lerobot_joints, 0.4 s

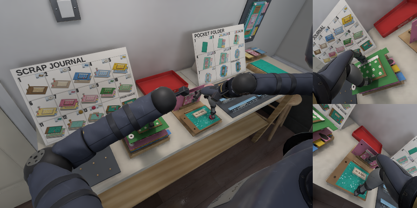R joints 74 76 -83 137 48 -69 64, 441 -262 87, 1 -1 -100, 100 5 0, 96, tips 15 -12 123, 24 105 125, 7 106 126, -10 40 66, -21 39 59. L joints 69 19 -73 117 36 -109 86, 479 9 107, 1 0 -100, -99 -10 -1, 57, tips 14 -11 125, 24 -81 126, 7 -85 125, -10 -43 56, -22 -41 51. Torso joints 603. Base. Camera 106 206 598, 61 -39 -69, -50 -86 6
{"right_j1.pos": 74.4, "right_j2.pos": 75.9, "right_j3.pos": -82.8, "right_j4.pos": 136.6, "right_j5.pos": 48.1, "right_j6.pos": -69.4, "right_j7.pos": 64.4, "right_grip.pos": 100, "right_thumb_x.pos": 15.2, "right_thumb_y.pos": -12.2, "right_thumb_z.pos": 123.0, "right_index_x.pos": 24.0, "right_index_y.pos": 104.6, "right_index_z.pos": 124.7, "right_middle_x.pos": 6.5, "right_middle_y.pos": 106.0, "right_middle_z.pos": 125.6, "right_ring_x.pos": -9.8, "right_ring_y.pos": 40.3, "right_ring_z.pos": 66.0, "right_little_x.pos": -21.0, "right_little_y.pos": 38.6, "right_little_z.pos": 59.3, "left_j1.pos": 68.8, "left_j2.pos": 18.6, "left_j3.pos": -73.3, "left_j4.pos": 117.2, "left_j5.pos": 36.2, "left_j6.pos": -109.2, "left_j7.pos": 86.5, "left_grip.pos": 59, "left_thumb_x.pos": 14.2, "left_thumb_y.pos": -11.2, "left_thumb_z.pos": 124.5, "left_index_x.pos": 24.4, "left_index_y.pos": -80.7, "left_index_z.pos": 125.6, "left_middle_x.pos": 7.0, "left_middle_y.pos": -85.4, "left_middle_z.pos": 125.4, "left_ring_x.pos": -10.1, "left_ring_y.pos": -43.3, "left_ring_z.pos": 55.6, "left_little_x.pos": -21.8, "left_little_y.pos": -41.5, "left_little_z.pos": 51.4, "t1.pos": 603.3, "forward.pos": 0.0, "left.pos": 0.0, "turn_left.pos": 0.0}

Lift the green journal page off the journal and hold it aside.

{"right_j1.pos": 74.3, "right_j2.pos": 75.8, "right_j3.pos": -82.8, "right_j4.pos": 136.6, "right_j5.pos": 47.9, "right_j6.pos": -69.3, "right_j7.pos": 64.6, "right_grip.pos": 90, "right_thumb_x.pos": 15.2, "right_thumb_y.pos": -3.2, "right_thumb_z.pos": 125.0, "right_index_x.pos": 24.0, "right_index_y.pos": 99.7, "right_index_z.pos": 125.7, "right_middle_x.pos": 6.6, "right_middle_y.pos": 101.0, "right_middle_z.pos": 125.6, "right_ring_x.pos": -9.8, "right_ring_y.pos": 40.3, "right_ring_z.pos": 66.2, "right_little_x.pos": -20.7, "right_little_y.pos": 38.6, "right_little_z.pos": 59.4, "left_j1.pos": 70.4, "left_j2.pos": 21.8, "left_j3.pos": -74.6, "left_j4.pos": 119.0, "left_j5.pos": 38.3, "left_j6.pos": -107.4, "left_j7.pos": 87.4, "left_grip.pos": 44, "left_thumb_x.pos": 16.8, "left_thumb_y.pos": -41.5, "left_thumb_z.pos": 118.2, "left_index_x.pos": 22.8, "left_index_y.pos": -65.6, "left_index_z.pos": 123.6, "left_middle_x.pos": 6.3, "left_middle_y.pos": -70.1, "left_middle_z.pos": 122.5, "left_ring_x.pos": -10.2, "left_ring_y.pos": -43.6, "left_ring_z.pos": 55.3, "left_little_x.pos": -21.4, "left_little_y.pos": -41.5, "left_little_z.pos": 51.4, "t1.pos": 604.3, "forward.pos": 0.0, "left.pos": 0.0, "turn_left.pos": 0.0}
